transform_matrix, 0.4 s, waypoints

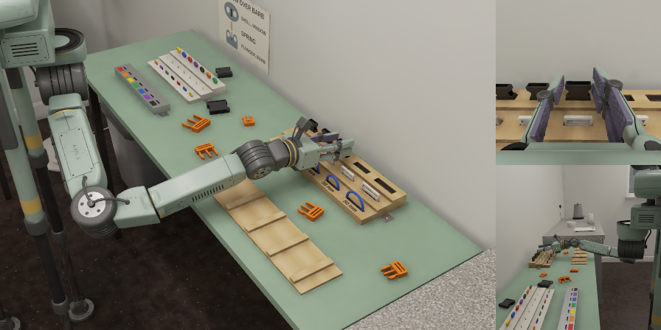R 853 -240 73, 94 30 -17, 30 -95 0, 43. Base. Camera 335 -1340 901, 20 77 -60, 97 -25 0
matrix: 0.158 0.300 0.941 0.853 0.051 -0.954 0.296 -0.240 0.986 0.002 -0.166 0.073; gripper: 0.043
base: 0.000 0.000 0.000

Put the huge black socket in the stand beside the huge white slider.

matrix: 0.168 0.300 0.939 0.845 0.057 -0.954 0.295 -0.242 0.984 0.004 -0.178 0.078; gripper: 0.050
